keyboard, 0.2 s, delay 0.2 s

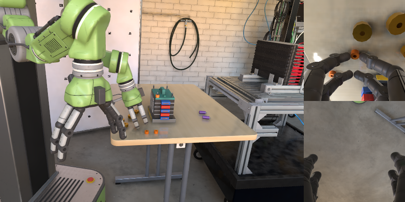R -123 259 450, 0 100 0, 74 0 68, 126, tips 18 -74 147, 18 74 147, -18 74 147, -18 -74 147. L -22 378 812, 34 94 7, -19 0 98, 14, tips 18 16 146, 18 -14 146, -18 -10 144, -18 7 144. Base. Camera 1099, 2 33 94, 100 -5 0

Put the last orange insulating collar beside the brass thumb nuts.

L> d4 r43 w4 e1 z12 middle 0 -4 2 ring 0 4 2
